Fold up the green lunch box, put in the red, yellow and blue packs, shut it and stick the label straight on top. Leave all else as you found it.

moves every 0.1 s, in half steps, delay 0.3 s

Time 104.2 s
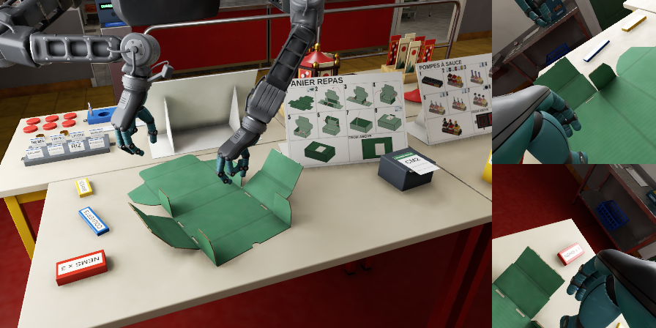C531 R434606452521595523435531430030t515525624i524570626m506569625r490541566e351547476 L488637464504600502585495553030t515476624i523430625m506431625r490460566e541545544

B491471536
B495486518
hold
hold
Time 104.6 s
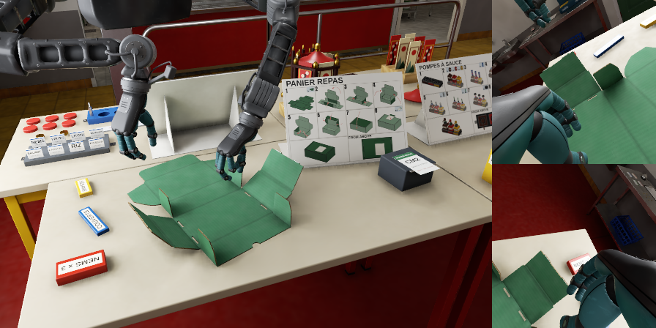C531 R436606448516595526448531420030t515525624i524570626m506569625r490541566e351547456 L486637469504600503575495567030t515476624i523430625m506431625r490460566e525545557

hold
hold
hold
hold
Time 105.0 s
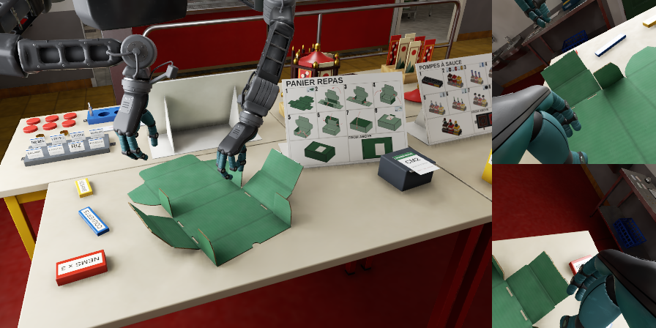C531 R437606448516595526449531420030t515525624i524570626m506569625r490541566e351547453 L487637470504600503573495568030t515476624i523430625m506431625r490460566e522545559

hold
L499496498500502500500
L499486496502508499500e497486490
L500470490503516498500e494470479
L501452484503526498500e489454466
L503438480504532499500e485442464
